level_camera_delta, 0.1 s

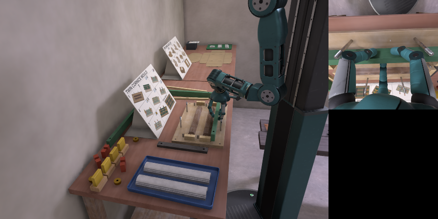R 236 642 1090, -12 99 2, -73 -7 -67, 31, tips 0 -26 150, 25 14 151, -14 8 155. Base. Camera 701, -4 47 88, 100 8 0

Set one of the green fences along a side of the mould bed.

R500509499500500501485t500502499i496498498m510494495 B500500500
